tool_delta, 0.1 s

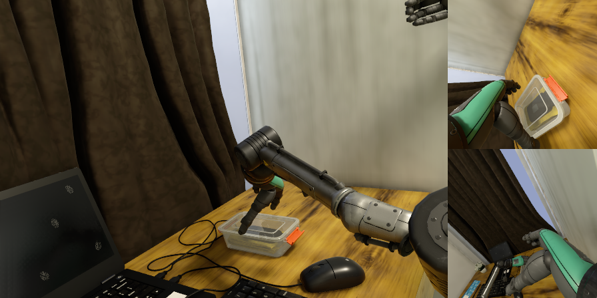R 438 -79 762, -76 31 -57, -63 -11 77, 96, tips 15 -12 123, 21 106 124, 4 106 125, -13 107 122, -28 104 102. L 33 305 732, -39 88 27, -55 2 -84, 96, tips 16 18 119, 21 -112 120, 4 -113 122, -13 -113 118, -27 -105 102. Camera 368, -3 20 98, 99 13 0

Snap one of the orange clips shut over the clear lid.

R500500500 L500501472500500493500t500501500i500500500m500501500r500499500l499497498
